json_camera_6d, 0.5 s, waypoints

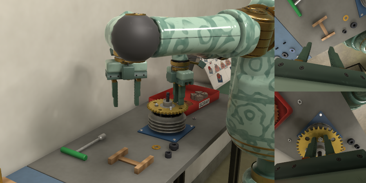R 153 33 1307, 0 95 31, 45 28 -85, 21. L -32 28 1015, -1 95 31, 98 -5 18, 49. Base. Camera 1402, 0 -95 -32
{"right": {"position": [0.153, 0.033, 1.307], "rotation": [0.894, -0.140, 0.425, 0.447, 0.281, -0.849], "gripper": 0.021}, "left": {"position": [-0.032, 0.028, 1.015], "rotation": [-0.192, -0.309, 0.932, 0.981, -0.054, 0.184], "gripper": 0.049}, "base": [0.000, 0.000, 0.000]}

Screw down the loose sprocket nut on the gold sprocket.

{"right": {"position": [0.152, 0.034, 1.307], "rotation": [0.303, -0.303, 0.904, 0.953, 0.101, -0.286], "gripper": 0.009}, "left": {"position": [-0.032, 0.029, 1.015], "rotation": [-0.192, -0.308, 0.932, 0.981, -0.055, 0.184], "gripper": 0.049}, "base": [0.000, 0.000, 0.000]}
